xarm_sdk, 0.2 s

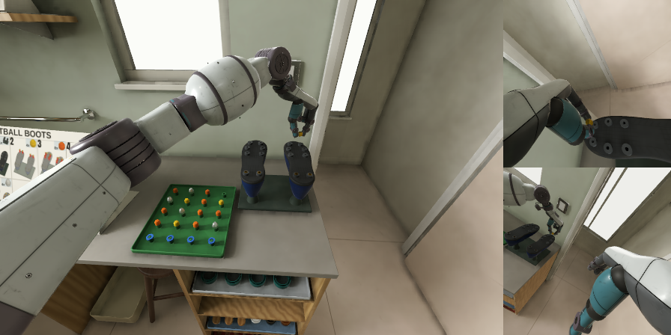R 469 -434 469, 0 0 -100, 100 0 0, 119, tips 21 -14 152, 30 130 154, 6 130 155. L 895 -135 206, -1 -1 -100, -48 88 0, 1, tips 22 -42 153, 25 -72 155, 9 -56 79. Base. Head 3 36. Camera 244 4 514, 81 4 -59, 5 -100 0
right.set_servo_cartesian([468.9, -433.7, 469.0, 179.9, 0.2, 90.0])
right.set_gripper_position(850)
right.move_thumb(21.3, -13.6, 151.9)
right.move_index(29.9, 129.6, 153.6)
right.move_middle(5.7, 130.3, 154.5)
left.set_servo_cartesian([894.7, -134.6, 206.2, -179.7, -0.5, -151.6])
left.set_gripper_position(9)
left.move_thumb(21.9, -42.3, 152.7)
left.move_index(25.1, -72.1, 154.8)
left.move_middle(8.5, -55.8, 78.8)
base.move(0.0, 0.0, 0.0)
head.move(3.0, 36.0)

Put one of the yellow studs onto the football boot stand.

right.set_servo_cartesian([468.8, -432.9, 469.3, 179.9, 0.1, 90.0])
right.move_thumb(21.2, -13.5, 151.9)
right.move_index(30.0, 129.5, 153.6)
left.set_servo_cartesian([900.6, -143.0, 192.4, -179.2, 0.1, -151.4])
left.set_gripper_position(0)
left.move_thumb(24.2, -57.1, 147.9)
left.move_index(27.2, -56.6, 149.3)
left.move_middle(8.5, -55.4, 78.8)
base.move(0.0, 0.1, 0.0)
